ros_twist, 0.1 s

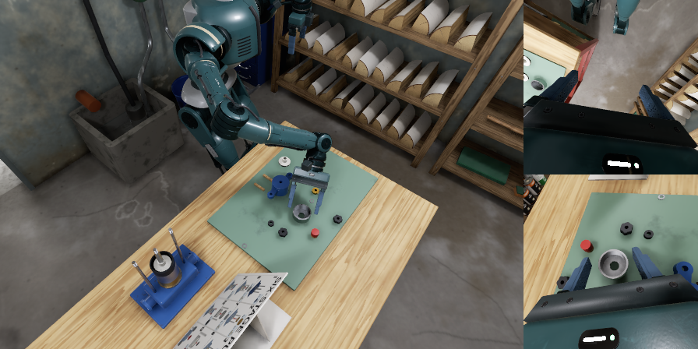R 517 -444 64, 10 -73 -67, -99 -14 0, 74. L 271 98 273, 0 0 -100, 0 100 0, 110. Base. Camera 599 -1000 937, -23 56 -79, 91 41 2

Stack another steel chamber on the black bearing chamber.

right_twist: {linear: {x: 0.004, y: -0.001, z: -0.068}, angular: {x: 0.00, y: 0.00, z: 0.00}}
right_gripper: {position: 0.074}
left_twist: {linear: {x: 0.000, y: 0.000, z: 0.000}, angular: {x: 0.00, y: 0.00, z: 0.00}}
left_gripper: {position: 0.110}
cmd_vel: {linear: {x: 0.000, y: 0.000}, angular: {z: 0.00}}
